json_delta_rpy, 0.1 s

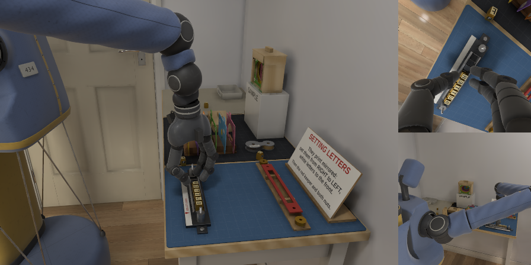R 731 -344 56, 6 8 -99, 77 63 10, 21, tips 0 -23 177, 15 21 178, -15 21 178. Base. Camera 792 -1012 481, -6 91 -41, 100 7 0

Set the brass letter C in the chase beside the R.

{"arm": {"position": {"x": -0.1, "y": 10.9, "z": 18.4}, "rotation": {"roll": 0.4, "pitch": 0.2, "yaw": 0.2}, "grip": 0.15, "thumb": {"thumb_x": 0.0, "thumb_y": -1.5, "thumb_z": -0.2}, "index": {"index_x": 0.0, "index_y": 2.4, "index_z": 0.1}, "middle": {"middle_x": 0.0, "middle_y": 1.8, "middle_z": -0.3}}}
